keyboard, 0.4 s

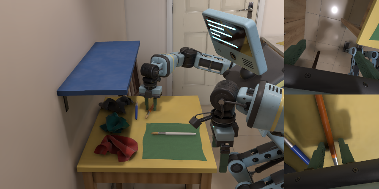R 15 698 1274, 0 100 0, 96 0 -30, 31. L 213 556 690, 0 100 0, 6 0 100, 110. Base. Camera 715, -2 44 90, 100 5 0

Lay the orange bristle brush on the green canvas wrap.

R> f1 x3
